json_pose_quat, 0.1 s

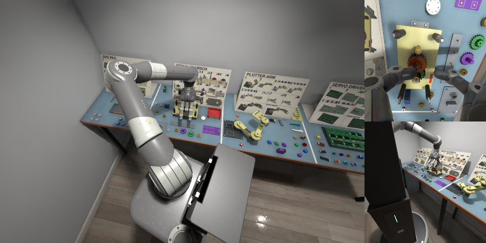R 221 -510 97, -2 6 -100, -30 95 6, 32, tips 0 -29 158, 30 124 157, 0 27 161, -30 125 157. Base. Head -64 56. Camera -29 91 874, 25 -50 -83, -90 -44 0
{"arm": {"position": [0.221, -0.510, 0.097], "rotation": [0.004, 0.154, -0.988, -0.032], "gripper": 0.032, "thumb": [0.000, -0.029, 0.158], "index": [0.030, 0.124, 0.157], "middle": [0.000, 0.027, 0.161], "ring": [-0.030, 0.125, 0.157]}, "base": [0.000, 0.000, 0.000], "head": [-1.117, 0.976]}

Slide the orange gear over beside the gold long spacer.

{"arm": {"position": [0.225, -0.524, 0.091], "rotation": [0.001, 0.129, -0.991, -0.023], "index": [0.030, 0.125, 0.157], "middle": [0.000, 0.027, 0.160], "ring": [-0.030, 0.124, 0.157]}}
